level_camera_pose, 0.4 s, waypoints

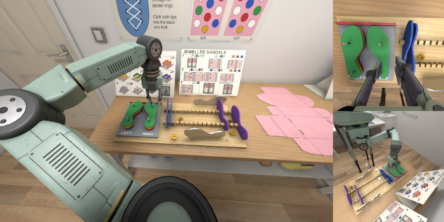R -59 362 427, 0 100 0, 100 0 -4, 34. Base. Head 3 45. Camera 496, 0 71 71, 100 0 0
R485590357500600500600500496034 B500500500 E500500

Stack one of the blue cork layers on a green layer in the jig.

R501593372500600500600500495013
